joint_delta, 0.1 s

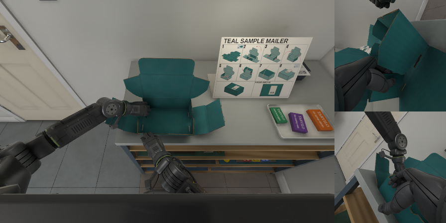R joints -15 11 -51 120 -31 -43 28, 324 79 70, 38 24 -89, 76 47 45, 50, tips 12 7 105, 18 70 105, 4 70 105, -10 71 102, -23 69 93. L joints 32 43 -58 95 75 -35 -76, 505 114 39, 52 -9 -85, 8 100 -6, 0, tips 16 -40 101, 17 -49 105, 3 -47 104, -10 -45 102, -24 -45 92. Torso joints 850. Base. Head 0 57. Camera 120 2 647, 54 0 -84, 0 -100 0

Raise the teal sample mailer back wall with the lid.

R537491518443522532511490t500505500i500496500m500498500r500500500l499503499 L501498499494503499497500t502478486i499522489m500505497r499503499l500500500
